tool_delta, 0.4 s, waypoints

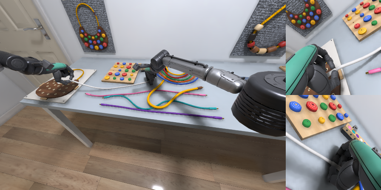R 20 384 507, 0 100 1, -27 -1 96, 1, tips 18 35 106, 18 59 107, 6 43 74, -10 40 66, -21 39 60. L -398 302 441, 2 99 15, -15 15 -98, 0, tips 18 -36 109, 19 -55 108, 7 -45 63, -10 -43 56, -22 -42 51. Base. Head 10 27. Camera 379, -4 69 72, 100 5 0

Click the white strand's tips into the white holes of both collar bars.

R500498504501500500499t502512494i503488494m500500498r500500498l500500498 L500500500t503473477i505523481m500500500r500501500l500500500 B500500500 E500500
